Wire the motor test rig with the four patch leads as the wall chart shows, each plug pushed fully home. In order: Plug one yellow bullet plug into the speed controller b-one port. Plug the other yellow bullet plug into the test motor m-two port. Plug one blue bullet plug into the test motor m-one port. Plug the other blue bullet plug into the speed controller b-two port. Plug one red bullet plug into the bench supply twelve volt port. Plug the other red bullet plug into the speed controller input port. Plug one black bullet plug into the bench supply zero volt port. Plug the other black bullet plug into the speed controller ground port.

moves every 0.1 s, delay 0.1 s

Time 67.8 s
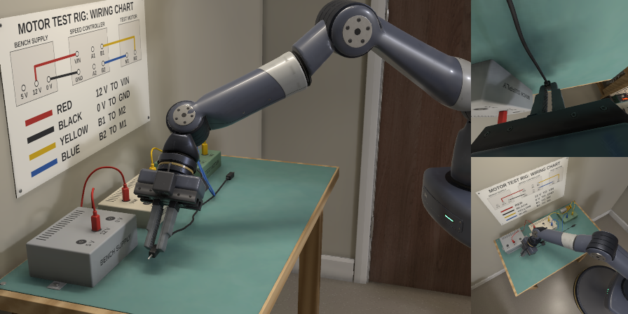C519 R462618485477575438596507473011e548535539

R536482459516488508500
R536484460517486508500
R535484461519484509500
R532485464521483510500
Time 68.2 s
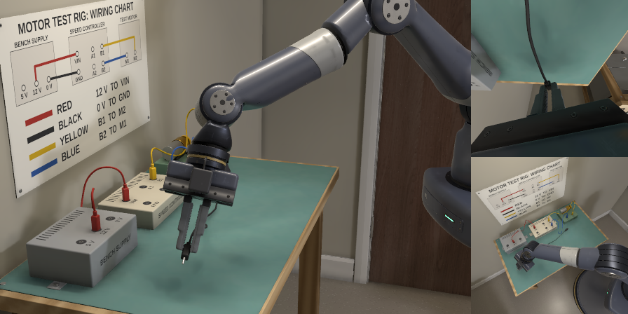C519 R477610467478586454597522495011e559524526

R524484473523483511500
R514485484523482512500
R501485498523481512500
R489486511523482511500
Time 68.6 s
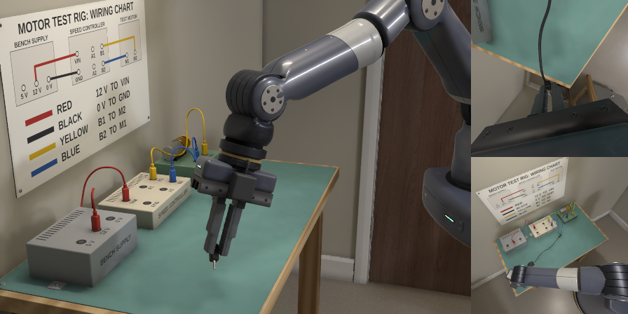C519 R487604455472594479589534530011e568522514

R478486524524482511500
R470486534523482512500
R463487542522483511500
R460488546520484510500
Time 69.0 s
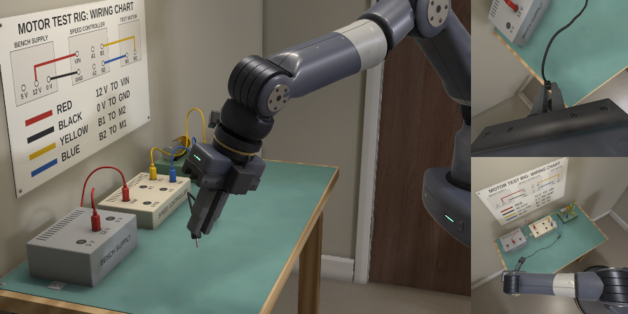C519 R479598464459591503570530565011e567524512

R459491548518486509500
R459494547517487509500
R459499546516488509500
R460504544514489508500
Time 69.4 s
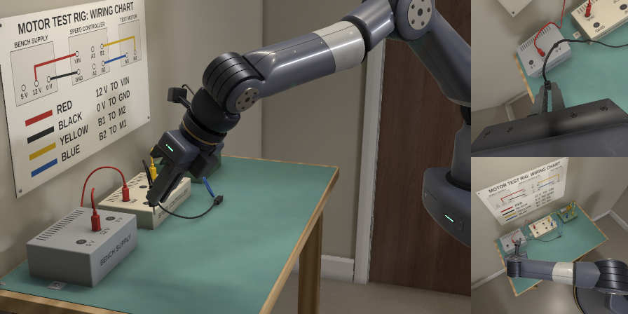C519 R460594484445582517549516586011e562526517

R465510538512490506500
R472513530509492505500
R480515521506495504500
R488514513503498502500
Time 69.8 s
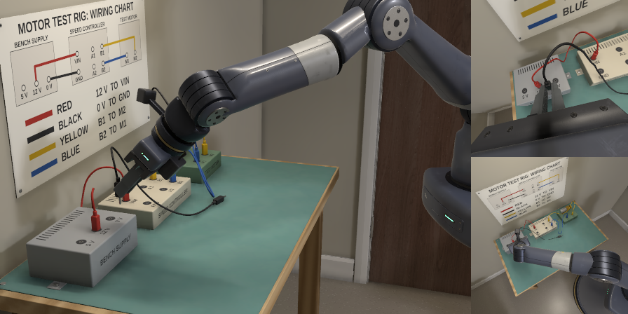C519 R445598500435572523535502594011e555532523

R494510506501499501500
R497506503
R499502502500500501500
hold
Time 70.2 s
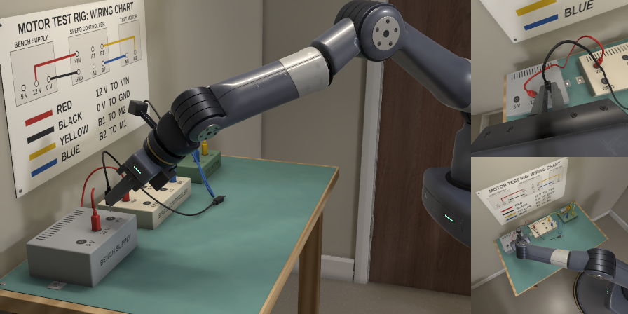C519 R441604504433570523533500594011e552536524

hold
hold
R501503501
R501506501
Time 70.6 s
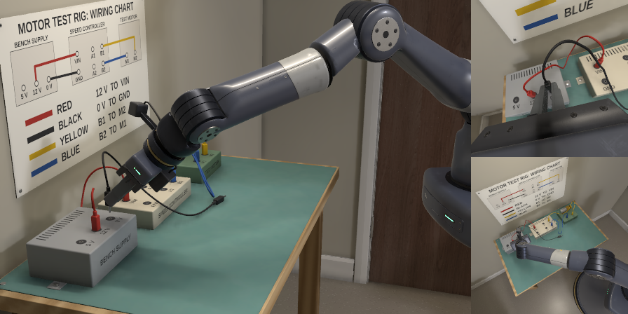C519 R441604504432570523533500594011e553535524

R501507501
R501505501
R501505501
R501504501
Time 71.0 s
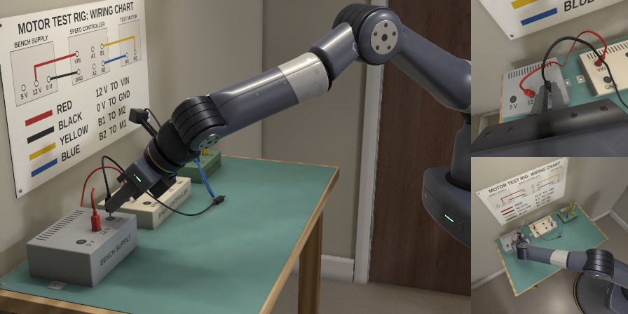C519 R441607504432570524533500594011e552537523

R501503501
hold
hold
R501505501
R500509501
